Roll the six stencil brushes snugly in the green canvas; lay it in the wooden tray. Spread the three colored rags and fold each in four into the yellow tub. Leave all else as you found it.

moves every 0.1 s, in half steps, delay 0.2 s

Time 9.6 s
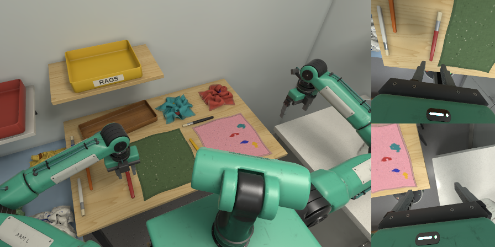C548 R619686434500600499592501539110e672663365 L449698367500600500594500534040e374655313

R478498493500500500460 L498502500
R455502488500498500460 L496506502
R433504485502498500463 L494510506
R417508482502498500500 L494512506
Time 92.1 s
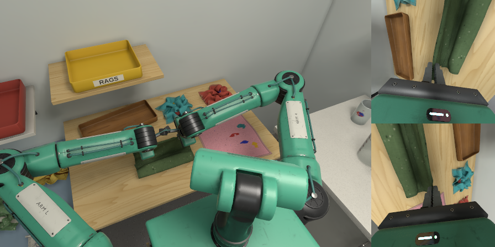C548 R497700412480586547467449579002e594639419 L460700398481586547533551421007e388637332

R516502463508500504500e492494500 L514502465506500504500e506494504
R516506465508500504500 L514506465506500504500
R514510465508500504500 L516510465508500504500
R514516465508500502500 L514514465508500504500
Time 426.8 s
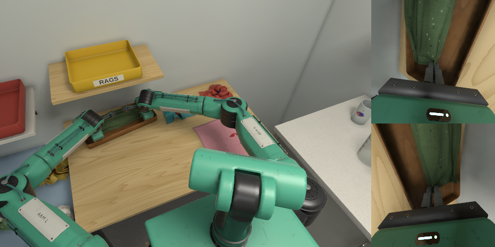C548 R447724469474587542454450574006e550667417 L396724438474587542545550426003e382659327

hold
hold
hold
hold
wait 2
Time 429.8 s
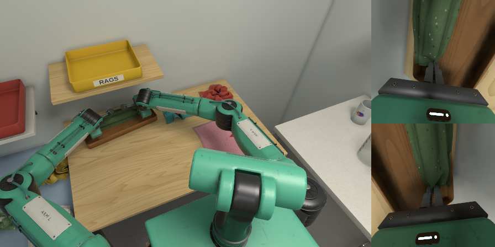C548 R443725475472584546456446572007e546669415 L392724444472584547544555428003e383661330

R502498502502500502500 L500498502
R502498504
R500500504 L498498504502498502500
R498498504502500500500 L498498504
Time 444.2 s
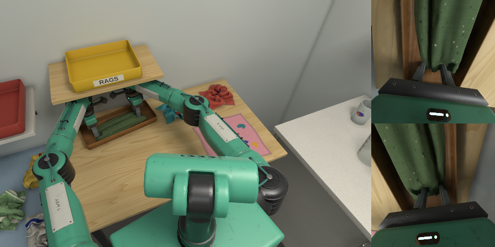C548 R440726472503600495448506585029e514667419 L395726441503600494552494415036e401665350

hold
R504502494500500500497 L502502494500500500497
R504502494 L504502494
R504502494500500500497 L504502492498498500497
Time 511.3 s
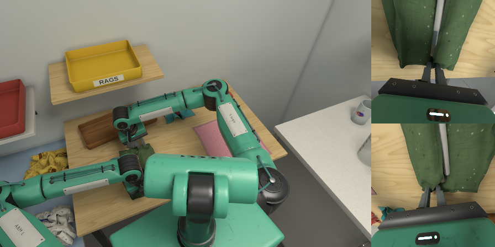C548 R454724419522597509410524463016e532653426 L469725364523597509590476537011e371663323

R504498500500500500497 L504498500500500500497
hold
R504496500500500500497 L504500498
L504500500
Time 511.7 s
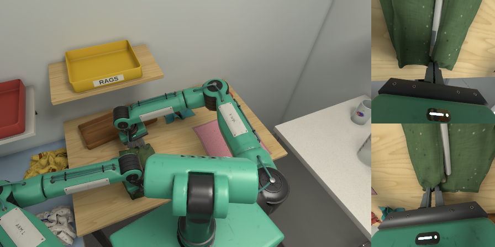C548 R454724419523597509411524463010e532653426 L469725364523597509590476537002e372663324

R504498498500500500497
hold
hold
hold
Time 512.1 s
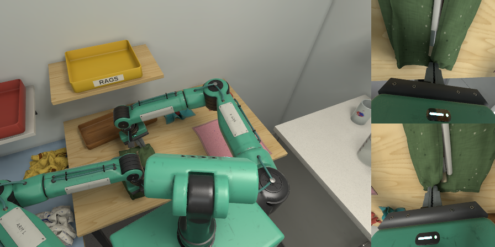C548 R455724419523597509411524463002e533653426 L470726364523597509590476537002e372663324

hold
R500498498500500500507
hold
hold
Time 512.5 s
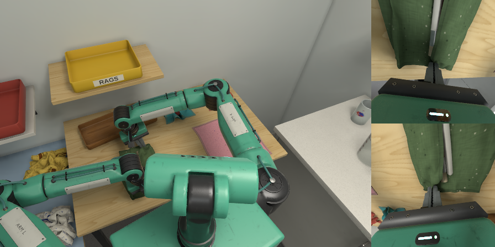C548 R455724419523597509411524463002e533653426 L470726364523597509590476537002e372663324

hold
hold
R502498500
hold
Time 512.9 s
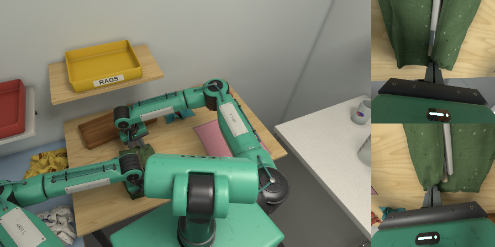C548 R455724419523597509411524463002e533653426 L470726364523597509590476537002e372663324

hold
hold
hold
hold
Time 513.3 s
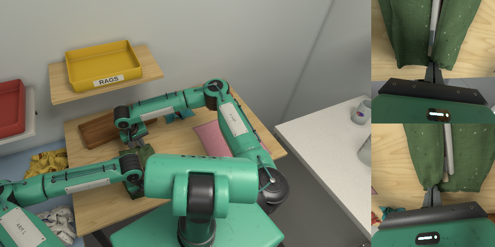C548 R455724419523597509411524463002e533653426 L470726364523597509590476537002e372663324

hold
hold
hold
hold
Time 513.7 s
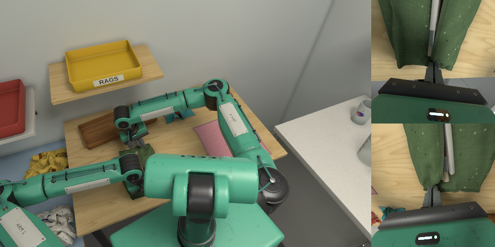C548 R455724419523597509411524463002e533653426 L470726364523597509590476537002e372663324

hold
R500494498 L500494496
R498492496 L498492496
R498490496 L498490498
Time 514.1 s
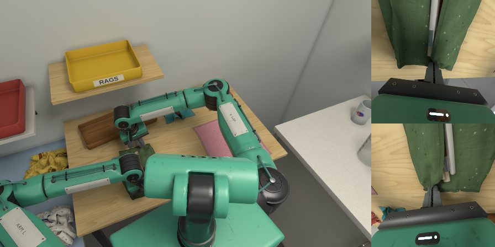C548 R455724419523597509411524463002e533653426 L470725364523597509590476537002e372663324

R498490496 L498490498
R498490498 L498490496
R498490498 L498490496
R498488496 L500490498
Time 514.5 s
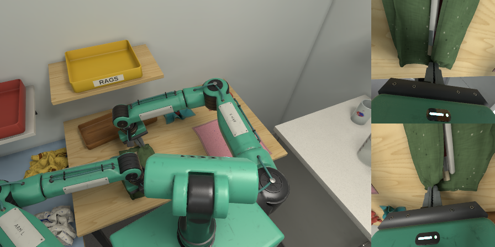C548 R454722419523597509411524463002e532652426 L469724364523597509590476537002e372662324

R498490496 L500490498
hold
L500498498
R502498498
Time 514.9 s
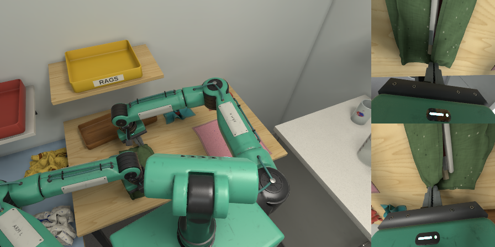C548 R453721418523597509411524463002e532651426 L468722364523597509590476537002e371661323

hold
hold
R498496498502500498500 L500498496
R494494496502500496500 L496496494502500496500
R490494495504500494500 L492494494504500494500
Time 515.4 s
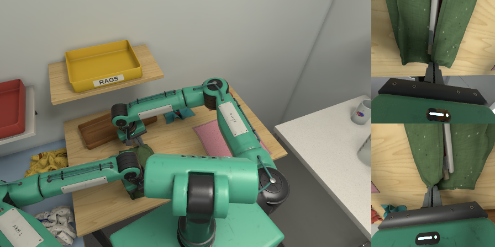C548 R453721418523597509411524463002e532651426 L468722364523597509590476537002e371661323

R488494493504500492500 L490492493504500492500
R488494495504500492500 L492492492504500492500
R490494495504500494500 L492494494504500492500
R494494496504500494500 L494494496504500494500
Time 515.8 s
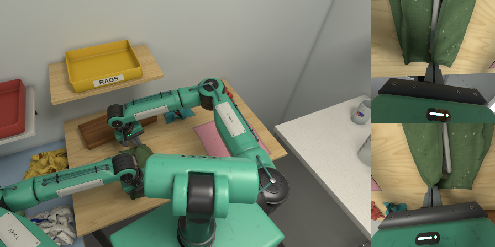C548 R451720418527596511412529463002e527650424 L467721363527596511588471537002e368662318

R496496496 L498494496
R500498498502500498500 L500498498500500498500
hold
hold
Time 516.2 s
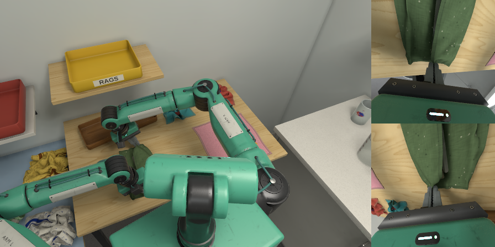C548 R449719417531594513413534464002e523650423 L465720362531594513587466536002e365663314

L502498498
R500498498
R498498496500500498500 L500498496502500498500
R494498494502500496500 L494498494502500496500
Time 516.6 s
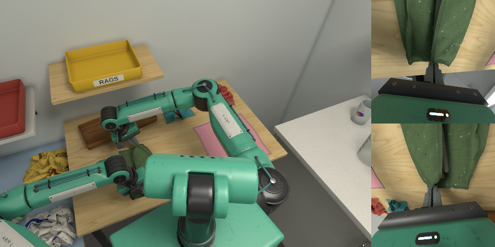C548 R449719417532594513413534464002e522650423 L465720362531594513587466536002e365664313

R488498495502500494500 L490500493504500494500
R486500493502500494500 L488500491504500494500
R488502493504500494500e469498486 L490500493504500492500
R492502494504500494500 L494500494504500492500
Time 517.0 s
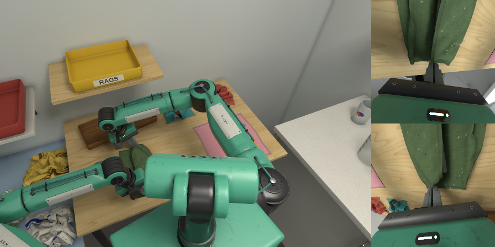C548 R447719416534593514414537464002e519650421 L463720361534593514586463536002e363665310

R494500496504500494500 L498502496504500492500
R498502498504500492500 L500504498504500494500
R500506498504500492500 L502506498504500494500
R500508498502500494500 L502508498504500494500
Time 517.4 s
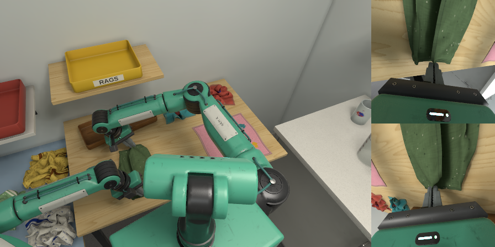C548 R445719415539591516416542465002e514649419 L461720360540590517583457535002e360667303

R500510498502500494500e481500489 L504510500502500494500
R502510498504500494500e477494487 L504510500502500494500
R502508498e486494491 L504508500502500496500
R502506500502500498500e490494493 L504506500502500498500
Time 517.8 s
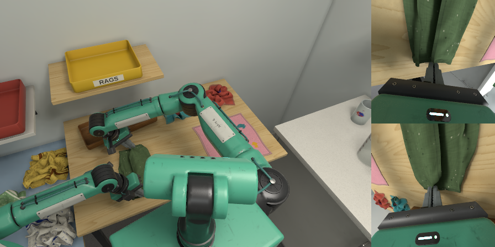C548 R444722415544588518419547466002e510650416 L461722360544588519581453533002e359670300

Re488494493
hold
hold
R504498500500500500510 L502498500500500500510
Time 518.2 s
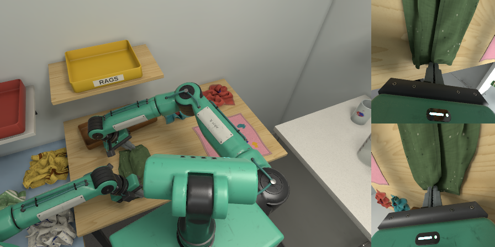C548 R444723415546587519420550467002e507648415 L462724360546587519580450533002e359672299

hold
hold
hold
R502498498
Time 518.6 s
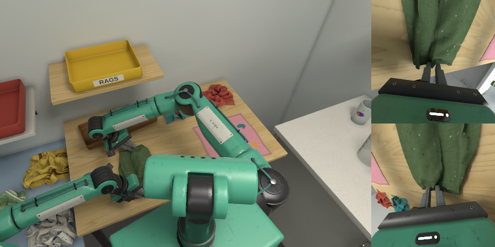C548 R444723415546587519420550467012e507648415 L461724360546587519580450533012e359672299

R500494496 L500494496
R496490496 L498490496
R496486496 L496488496
R496486496 L496488496
R496488496 L496488496
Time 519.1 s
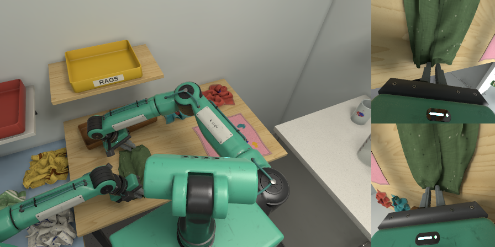C548 R443722415546587519420550467012e507647414 L461723360546587519580450533012e359671298

R496490496 L496488496
R498492498
hold
hold
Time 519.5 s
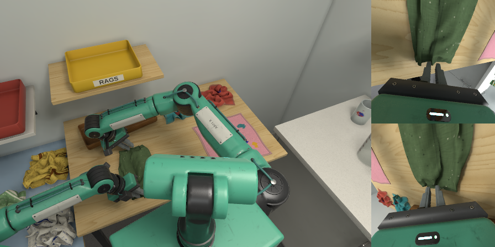C548 R442720414546587519420550467012e506647414 L459721359546587519580450533012e358670296

hold
hold
R498494494498500506515 L494494500496500506512
R492488492495500512500 L486488503493500514500e503470520
R487484489493500516500 L478484505491500522500
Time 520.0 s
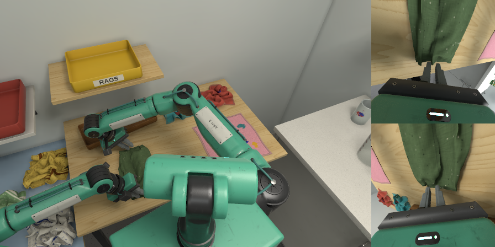C548 R442720414546587519420550467012e506646414 L459721359546587519580450533012e358670296

R485486487491500520500 L474486505489500527500
R481492485491500522500 L472492503487500529500
R479498483491500522500 L472500503488500531500
R479504481491500522500 L470504505488500531500
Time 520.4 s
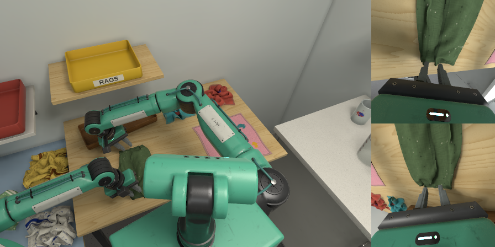C548 R439717412536592515415539464027e509646416 L454718360533594514586465536024e359662302

R481510481491500520500 L470506505487500529500
R483514481491500520500 L472510503489500529500
R485516483493500518500 L476514503491502526500
R487514485495500514500 L482514503491500520500
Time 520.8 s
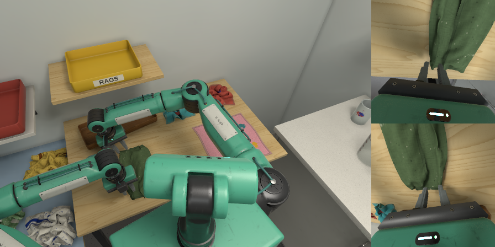C548 R434718408521597508410522462027e513648418 L448719361512599504592488538024e363656310

R491512488496500510500e502512502 L488510503493500514500e513488523
R498506492e500502500 L494504500
hold
R502498498
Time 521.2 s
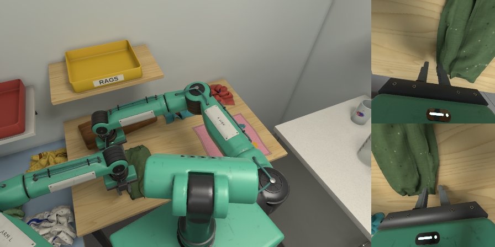C548 R431722405510599504408511462027e515651420 L443722362496600498592504538024e367653316

hold
L502500500
R502502500 L500502502
R502506500 L498506504
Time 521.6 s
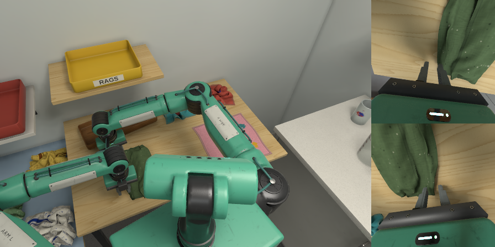C548 R430722405510599504408510462027e515651420 L443722362496600498592505538024e367653316

R502510500 L496510506
R502514500 L494512506
R502514498 L494512508
R502512498 L494510508502500502500
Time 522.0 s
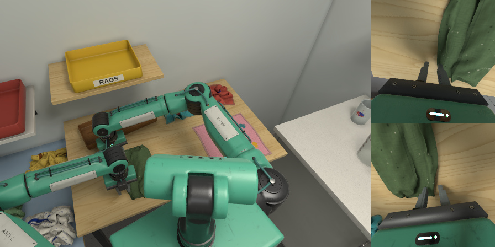C548 R430724405510599504408511462027e515652420 L442724364496600498592505538024e367654316

R502508500 L496508506
R502506500 L500504502
hold
L502498500
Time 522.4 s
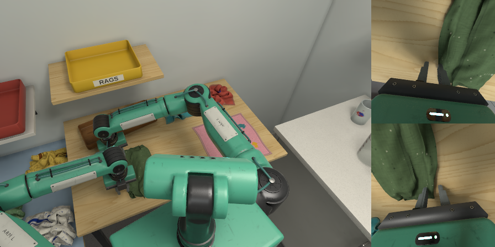C548 R430727405510599504408510462027e515653420 L440726365495600498592505538024e367655316

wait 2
L502500500
R502500500
L502502498
R502500498
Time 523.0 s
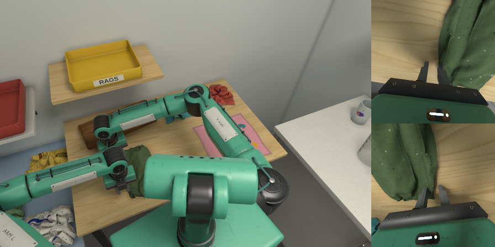C548 R430727405510599504408510462027e515654419 L441727365495600498592505538024e367655317

R502500498
L502502500
hold
hold
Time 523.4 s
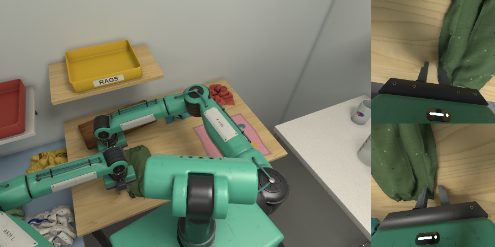C548 R430728405510599504408510462027e515654419 L441727365495600499592505538024e367655316

R502498500500502500497 L500502498
L498500498
R504498498500500500497 L496500496
L496502496
R502498500500500500497 L496500496
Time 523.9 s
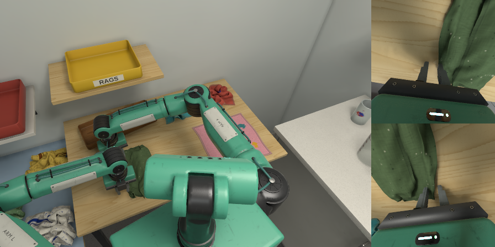C548 R430728405510599504408511463024e515654419 L440727365495600499592505538024e367656316

L496500496
R502500500500500500497 L496502496
L496500496
R504500500500500502497 L494500494
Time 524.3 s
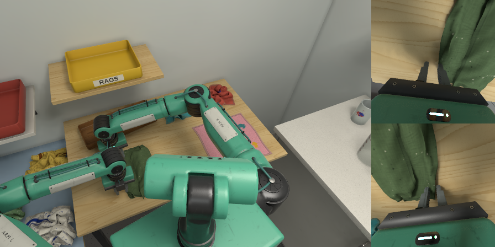C548 R431728405510599504408511462018e515654420 L439727365495600499592505538024e366656315

R504500500 L494500494
R504500498500500500497 L496500496
R502500498 L496500496
R502502500500500500497 L496500496
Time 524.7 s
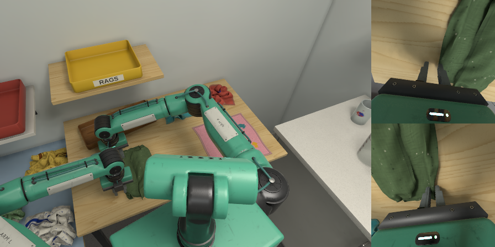C548 R431728406509600504408510462012e516654420 L438727364495600499592505538024e365656313

L494500496
R504502500 L494502496
L496500496
R504500498500500500497 L496500496
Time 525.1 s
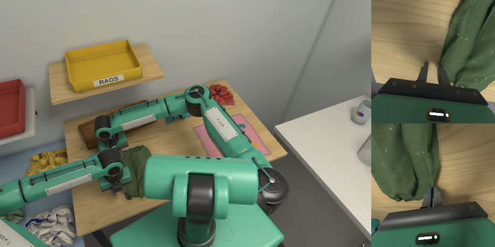C548 R431728406509599504408510462004e516654420 L436727364495600499592505538024e364656312

L494500496
L494500496
L496500496
R504502500 L496500496
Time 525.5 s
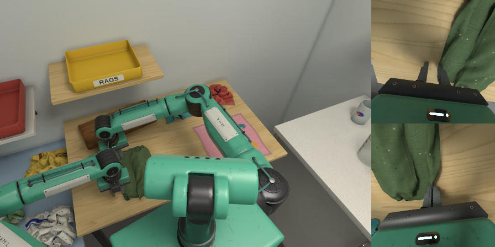C548 R431728406509599504408510462002e516654420 L435727363495600499592505538024e364656311

R504502500500500500507
hold
R502500500
hold
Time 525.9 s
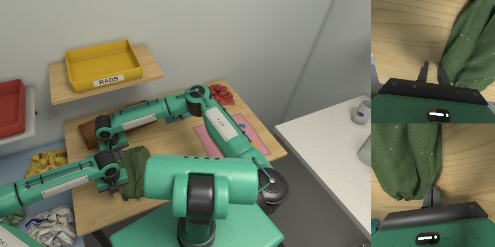C548 R431728406509599504408510462003e516654420 L434727363495600499592505538024e363656310

R502500500
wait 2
L502494500500500498504
L506488500502498494500
L510484500502498492500
L516484497504500490500
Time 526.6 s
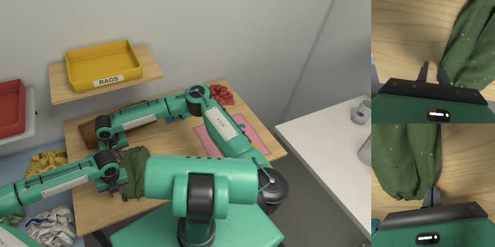C548 R431728406510599504408510462003e516654420 L434726363497600499592504538028e363656309

L522488497505500488500
L526494497505500486500
L522502497503500488500
L516510497504500492500
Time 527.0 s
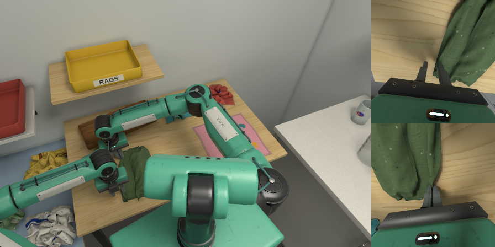C548 R431728406510599504408510462003e516654420 L438724362505600502592495539028e361656306

L510512500504500496500
L506512500502500498500
L504508498500500498500
hold
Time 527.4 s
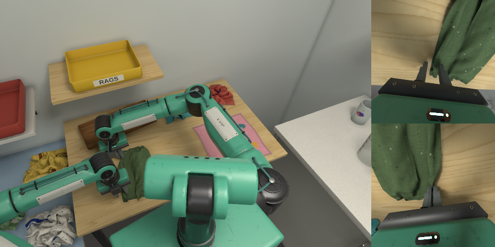C548 R431728406510599504408510462003e516654420 L440726362511599504592489538028e361659305

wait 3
L502500500
L504502500
L504502500
L502502500
